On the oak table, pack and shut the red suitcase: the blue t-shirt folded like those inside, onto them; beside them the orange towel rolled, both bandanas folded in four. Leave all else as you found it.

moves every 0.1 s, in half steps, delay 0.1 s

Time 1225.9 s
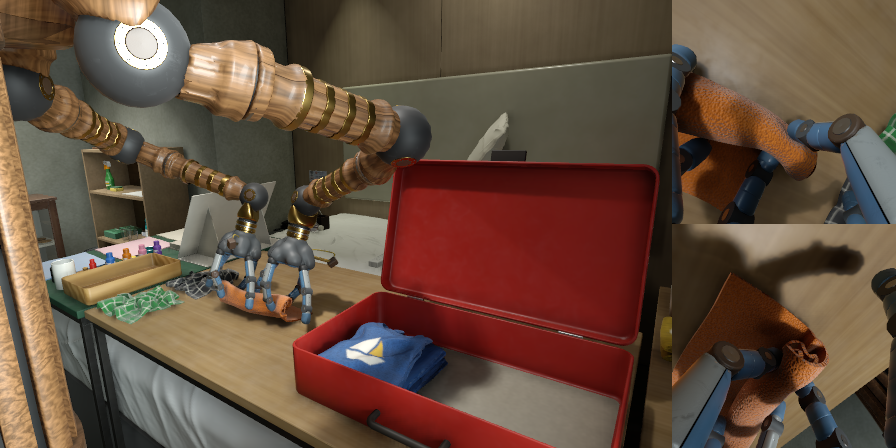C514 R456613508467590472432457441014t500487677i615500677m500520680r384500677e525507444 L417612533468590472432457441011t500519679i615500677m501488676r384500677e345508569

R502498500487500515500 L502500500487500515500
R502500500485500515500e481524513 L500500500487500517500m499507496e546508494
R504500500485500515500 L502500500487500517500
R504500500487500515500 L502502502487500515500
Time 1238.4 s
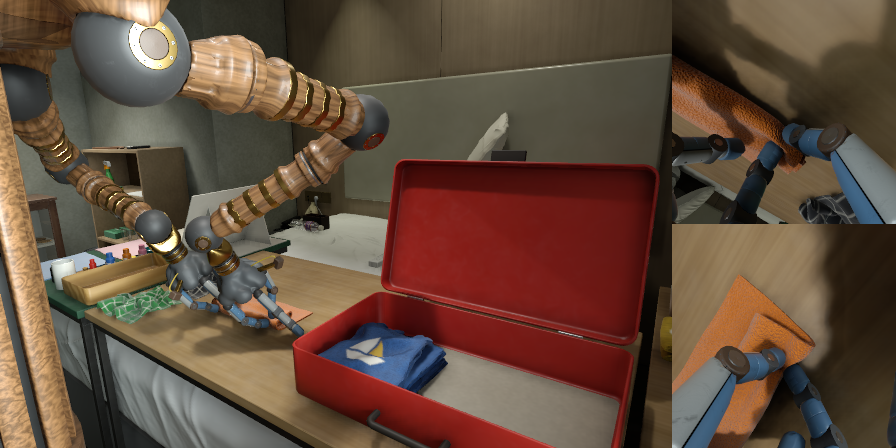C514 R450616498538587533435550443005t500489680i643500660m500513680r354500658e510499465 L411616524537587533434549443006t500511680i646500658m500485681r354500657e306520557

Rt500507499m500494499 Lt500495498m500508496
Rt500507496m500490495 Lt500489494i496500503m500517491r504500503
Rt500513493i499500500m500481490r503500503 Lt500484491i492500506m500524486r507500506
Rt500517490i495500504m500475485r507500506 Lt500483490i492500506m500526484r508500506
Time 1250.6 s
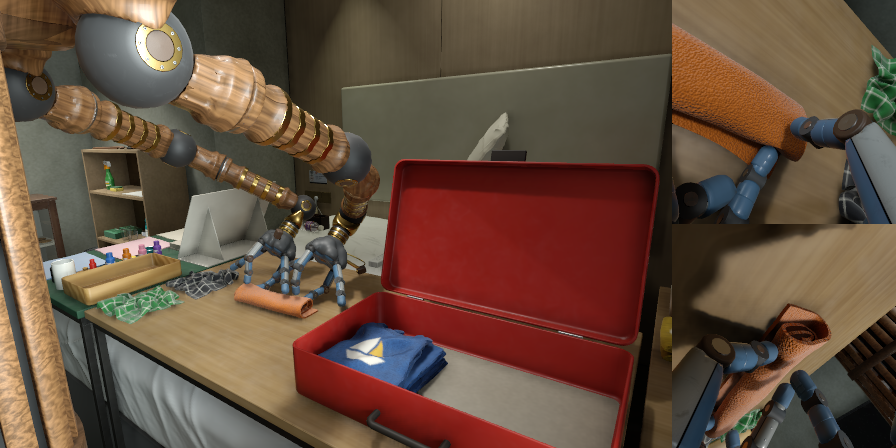C514 R471613526446570453448428454026t500477679i646500657m500523679r355500658e500516466 L432613552446570453447429454027t500523679i646500657m500477679r354500657e383511561

R502496500502500498500 L504496502502500498500
R506494506502500496500 L508492510504500496500
R511490515504500492500 L513488519506500494500
R515486521508500490500 L515486523508500492500
R513482519511500488500e506474506 L513480519511500488500
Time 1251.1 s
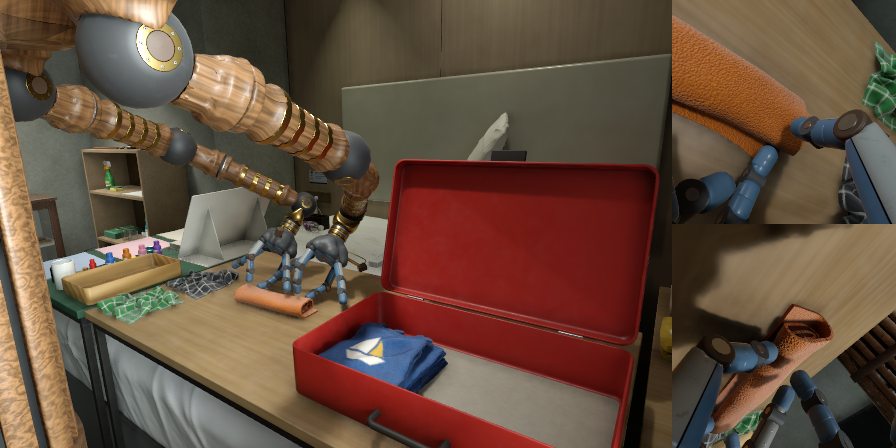C514 R473612529449573455445432452026t500477679i646500657m500523679r355500658e500514467 L435611556448573456445432452026t500523679i646500657m500477679r354500657e382509562

R509480512513500487500e520466499 L509476512513498485500
R506476506513500485500 L506474506515498483500
R504474502513500485500 L502472502515500485500e467466519
R502474500513500487500 L500472500513500485500e469464519
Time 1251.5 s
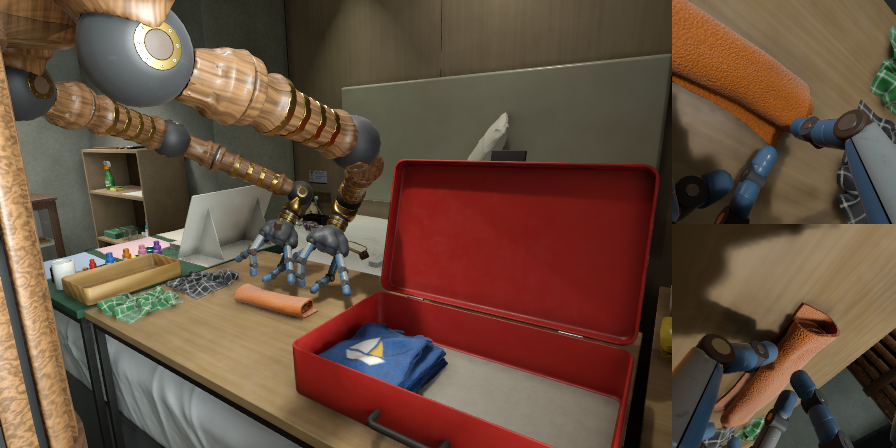C514 R475608533457582461438442447026t500477679i646500657m500523679r355500658e508505464 L437607559457582463438443445026t500523679i646500657m500477679r354500657e374501567

R502474498515500487500 L502474500513500485500e465468516
R500474498515502487500 L498474500513500485500
R498472498513502487500 L494472500513498485500
R494474496511502484500 L484472503511498484500
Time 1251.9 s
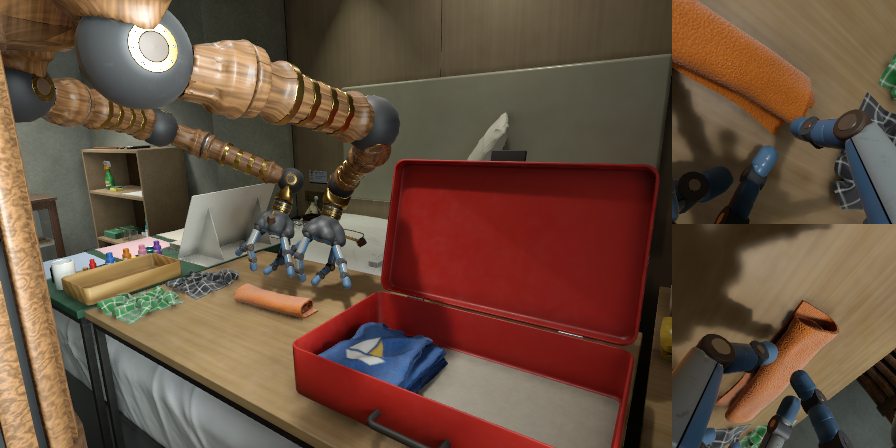C514 R476603534466589470432455442026t500477679i646500657m500523679r355500658e516496459 L437602560467590472432457440026t500523679i646500657m500477679r354500657e364493571

R490478494511504484500e514462493 L472474509511498486500
R488480493511504486500e510464496 L463474514511496488500
R488480491509504488500 L459478514508496490500
R486484491508504490500 L457480514508498492500
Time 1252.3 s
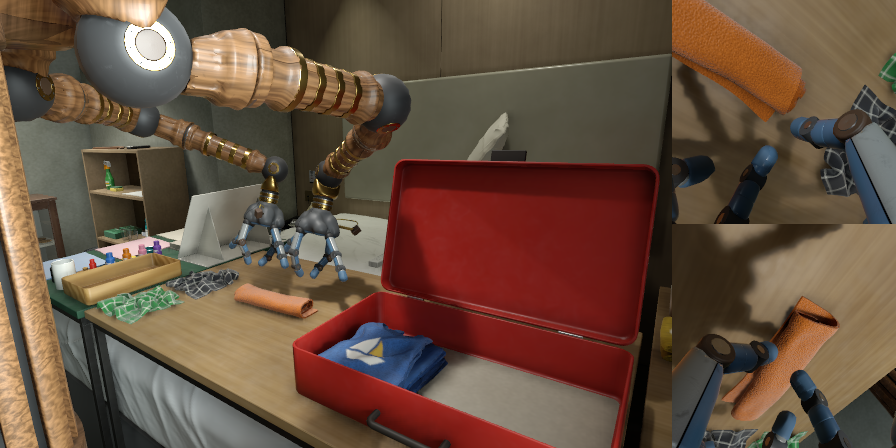C514 R474598533476595478426468441026t500477679i646500657m500523679r355500658e520487457 L431597563477595480430469436026t500523679i646500657m500477679r354500657e350487573

R484484491508504490500 L457480514508498492500
R482486489506504490500 L457480514506498492500e446478502
R482486489506504490500 L455482514506498492500
R482488491506504490500 L455482514508498492500
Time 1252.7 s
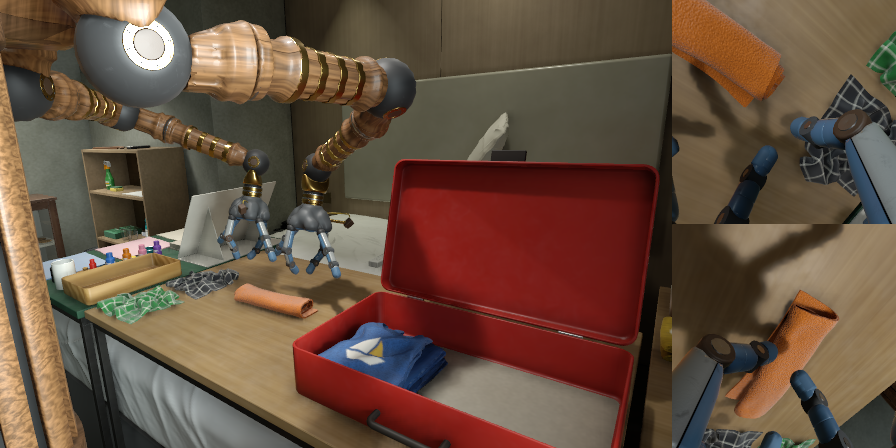C514 R470596532483597484422477442026t500477679i646500657m500523679r355500658e521481456 L422593567483597485429477433026t500523679i646500657m500477679r354500657e336481573

R484486493506504490500e496476506 L457480514508498492500
R480488491506508492500e494474508 L457480512506498492500
R478486493506512494500 L457480510506496492500
R476488495504512494500 L457478510506494492500
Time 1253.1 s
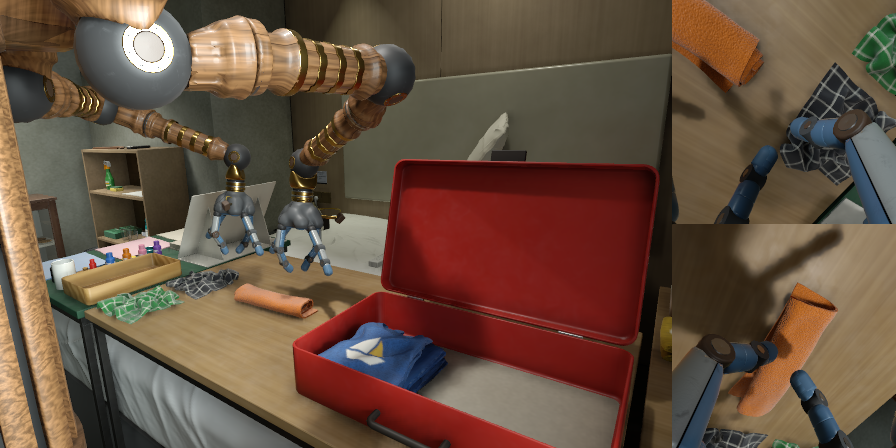C514 R466593531489599490418485445026t500477679i646500657m500523679r355500658e520475457 L412589570489599490429486431026t500523679i646500657m500477679r354500657e322476571

R474490497504512492500 L456478508506494494500
R472488501506514492500 L456478508506494494500
R468488499504514492500 L458478506506492494500
R468490501504512492500 L458478506506492496500e453482484
